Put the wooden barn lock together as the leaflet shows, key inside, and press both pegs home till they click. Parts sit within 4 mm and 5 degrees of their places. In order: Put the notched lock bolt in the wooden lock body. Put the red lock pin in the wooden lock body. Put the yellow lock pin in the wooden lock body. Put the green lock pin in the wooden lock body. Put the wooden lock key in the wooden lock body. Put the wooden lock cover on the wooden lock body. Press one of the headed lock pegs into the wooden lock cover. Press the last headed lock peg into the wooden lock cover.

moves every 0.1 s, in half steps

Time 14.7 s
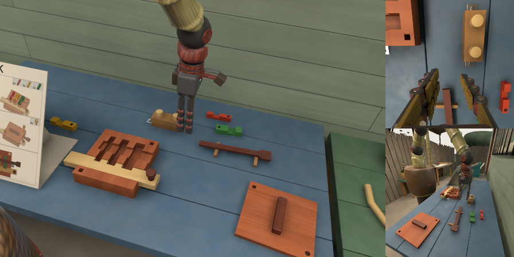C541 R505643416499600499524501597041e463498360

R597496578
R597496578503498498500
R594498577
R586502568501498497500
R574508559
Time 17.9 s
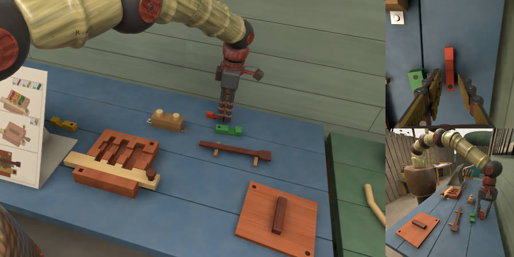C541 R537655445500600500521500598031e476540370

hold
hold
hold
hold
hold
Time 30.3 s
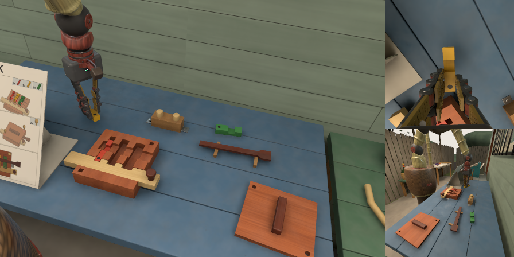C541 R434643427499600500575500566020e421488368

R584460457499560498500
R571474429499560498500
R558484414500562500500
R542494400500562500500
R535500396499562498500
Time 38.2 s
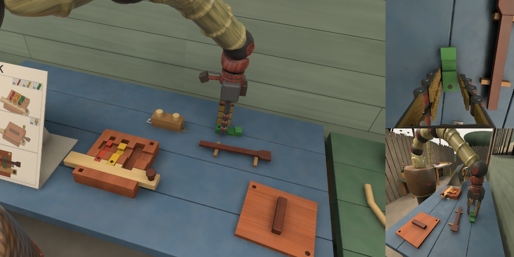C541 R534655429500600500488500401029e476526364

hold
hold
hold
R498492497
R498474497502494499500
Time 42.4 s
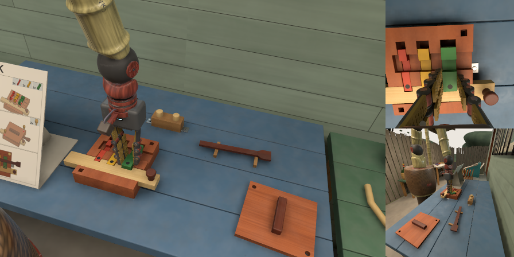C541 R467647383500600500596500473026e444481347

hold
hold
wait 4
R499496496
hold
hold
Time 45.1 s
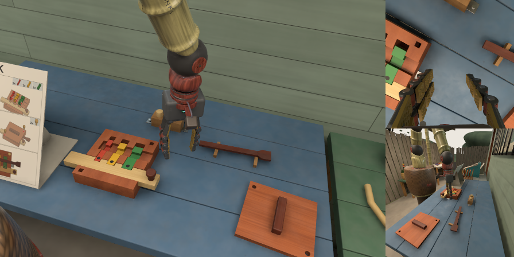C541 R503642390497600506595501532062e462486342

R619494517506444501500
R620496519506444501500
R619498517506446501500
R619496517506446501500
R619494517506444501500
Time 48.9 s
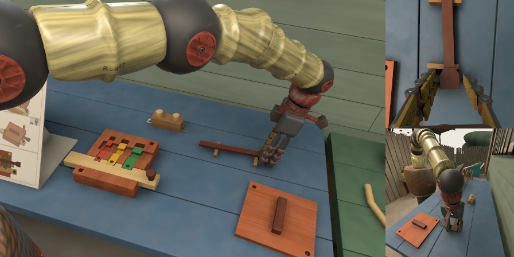C541 R565657401483598503519500598048e497542346

hold
hold
hold
hold
hold
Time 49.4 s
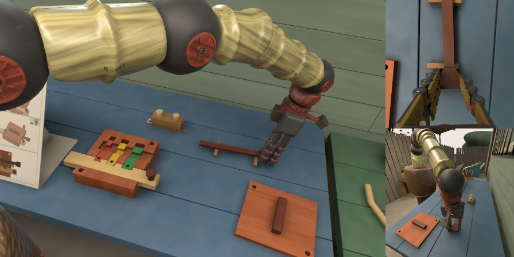C541 R565656401483598503519500598035e497543346

hold
R493486500
R493466500
R479440497500502500500
R456422488500504500500
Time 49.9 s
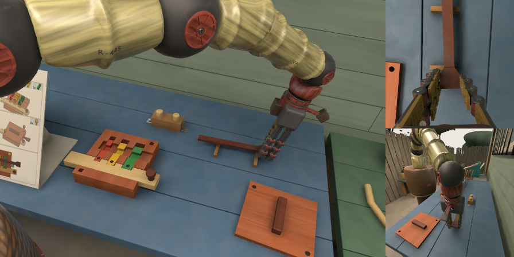C541 R563649401483598504520500598034e496536345

R427428481
R400454475500502500500
R382482470498502501500
R376494471499504503500
R378496470
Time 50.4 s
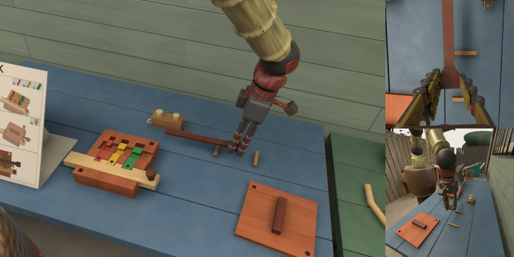C541 R536641394484599505523499597034e484506342

R378496470499502503500
R378496470498502501500
R378498470499504503500
R378500470499504503500
R379502469
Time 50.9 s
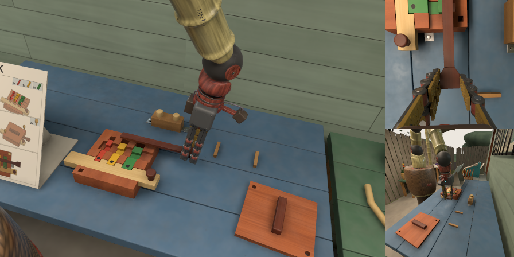C541 R505642386484599505526499597034e469491340

R400510475
R436522482499502503500
R471524493
R491520497
R499508498
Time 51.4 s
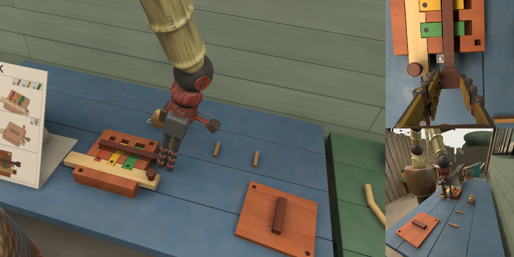C541 R493647383483598504527501596034e464489341

R501500497
hold
hold
hold
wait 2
R502498499
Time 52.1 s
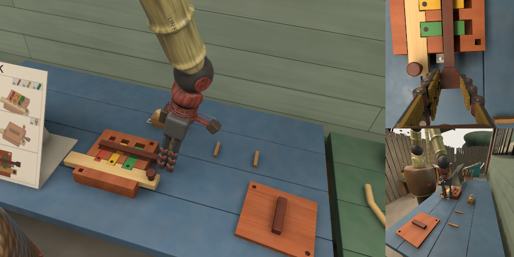C541 R493647383483598504527500596034e465489341

hold
hold
R501496497
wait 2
R499502498
R499506498500498500500
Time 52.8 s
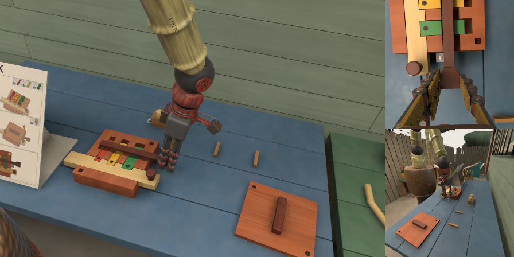C541 R494647383483598505527500596034e465490341

R499508498
R499508498502498499500
R498508497
R498508497
R499508498
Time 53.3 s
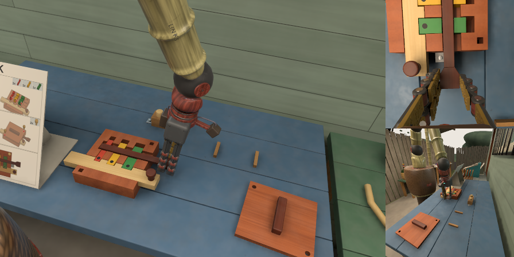C541 R493650383483598505526500597034e466492342

R499508498
hold
R499496498
hold
hold
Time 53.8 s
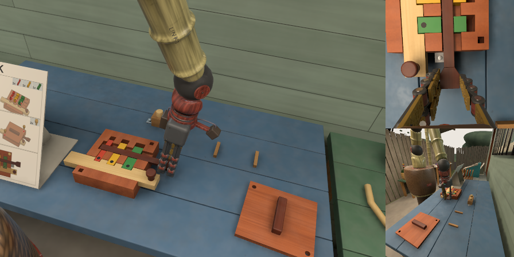C541 R493651383483598505526500597034e466493342

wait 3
R501498497500500500514
hold
hold
R499496498
hold
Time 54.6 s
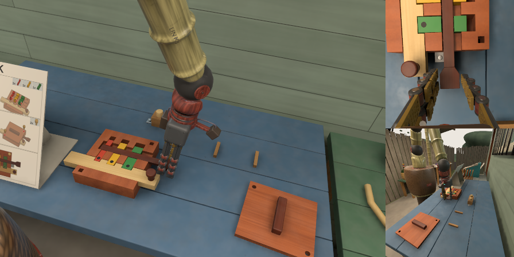C541 R494652383483598505526500597047e466493342

hold
hold
hold
R502478499500502500500
R511460498501508502500
R544448495503530505500
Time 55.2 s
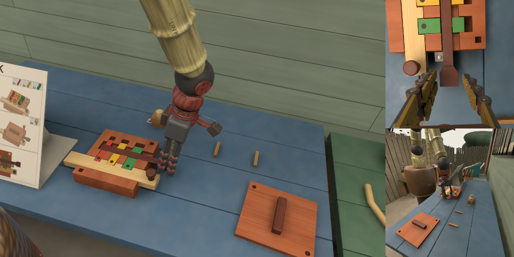C541 R494648383483598505528500596049e465490341

R577450486504552509500
R600458477505562511500
R603472464508564512500
R596486446508566509500
R588494433510566508500
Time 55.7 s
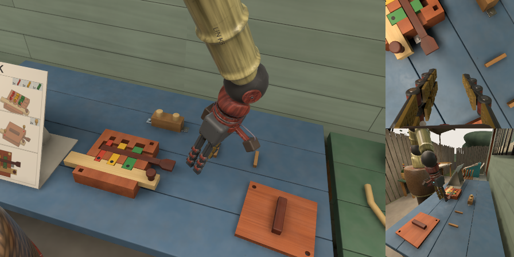C541 R518640376481596520572500569049e476489328

R583500426509566506500
R582504425511566505500
R582504425512566504500
R583500426511566502500
R583496426512564500500
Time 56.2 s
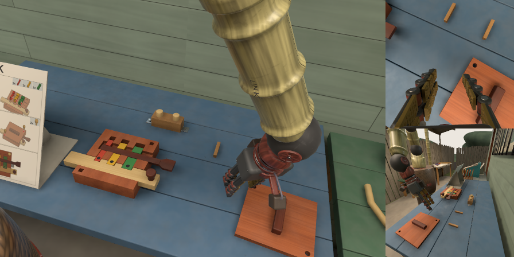C541 R540641357493592538599501517049e485492311

R581496427512564500500
R579498431511562498500
R573498440509554496500
R547504459505538497500
R522508479503520498500
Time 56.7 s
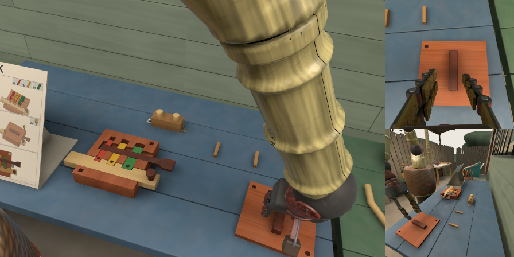C541 R559642341514589544595501468049e488495300

R507504493501508497500
R499500498
hold
hold
hold
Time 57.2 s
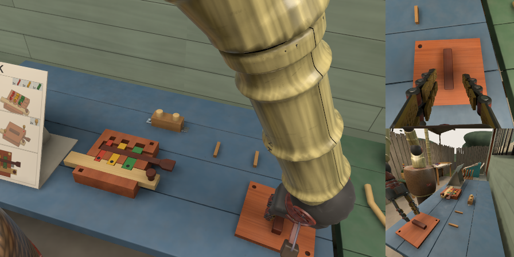C541 R560643340516588544594500465049e488496299

hold
R496496501
R494494502
hold
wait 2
R499512503500500500490
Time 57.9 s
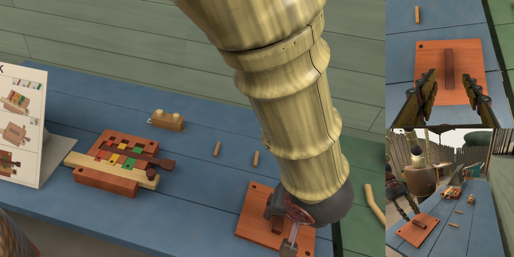C541 R560642341516588544594500465049e488496299

R498528504
R496538505
R497536502
R497526499
R494518499
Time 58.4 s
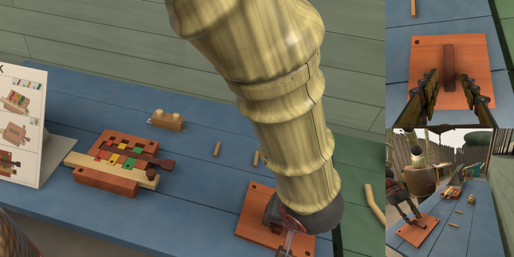C541 R560651341516588544594501465039e491502300

hold
R497498499
hold
hold
R497496499500500500471
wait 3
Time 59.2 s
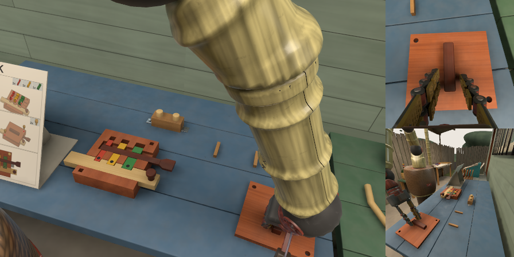C541 R560652341516588544594501465039e491503300

hold
hold
hold
hold
hold
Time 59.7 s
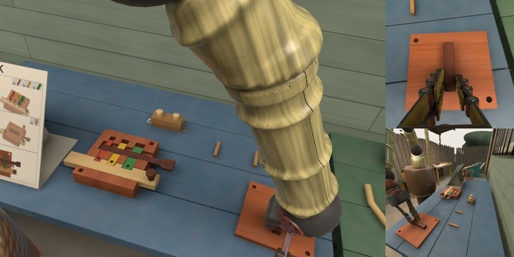C541 R560652341516588544594501465022e491503300

hold
R497486499500496500500
R497466499500492500500
R496432501500482500500
R489396502502466499500
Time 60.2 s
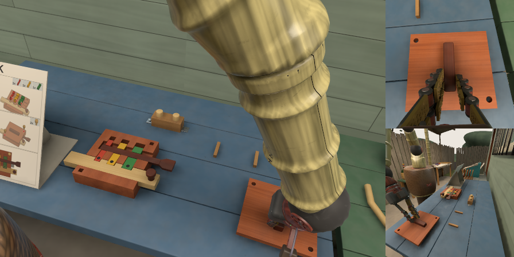C541 R560646342513589545596501471021e490499300

R467390512500456500500
R433408529500452500500
R402442548500450500500
R386468556500450500500
R381486559501450502500
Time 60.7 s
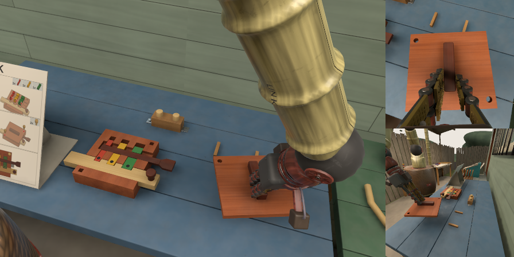C541 R543627350495589546599500512021e480485302

R380496557501450502500
R380496557501450502500
R379496556501450502500
R379496556501450502500
R379496556501450502500
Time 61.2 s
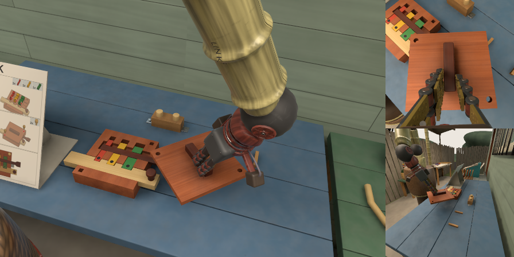C541 R513627364475589539585500553021e471481312

R379498556501450502500
R380496557501450502500
R379498556501450502500
R381498556503450501500
R385508554503452501500
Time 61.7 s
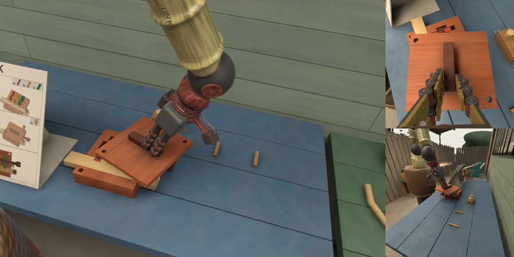C541 R482628378461589524554500584021e461480325

R391522550501452502500
R418540535501460502500
R461548516501474502500
R489542502501488502500
R502526496
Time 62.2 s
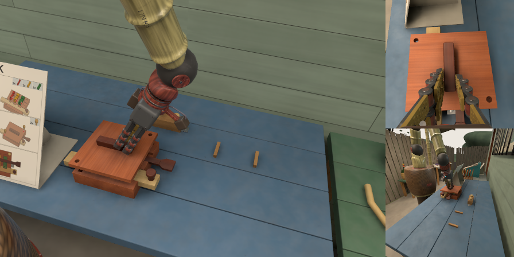C541 R466636386455589512527501596021e458487338

R502510496
Re520502516
hold
hold
R500496500501500502500
